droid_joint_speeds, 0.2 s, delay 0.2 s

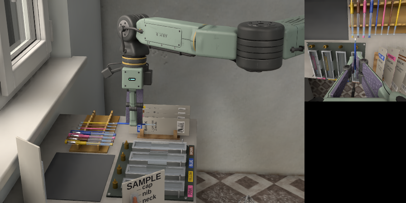R joints -70 93 94 101 93 90 -43, 705 202 87, -2 12 -99, 20 -97 -13, 3. Torso joints 578. Base. Camera 314 1298 633, 27 -88 -39, -96 -30 0

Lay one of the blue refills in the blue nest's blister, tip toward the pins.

[-0.55, -0.14, 0.06, 0.22, 0.01, -0.17, 0.32, 1.00, 0.000, 0.000, 0.000, 0.00]
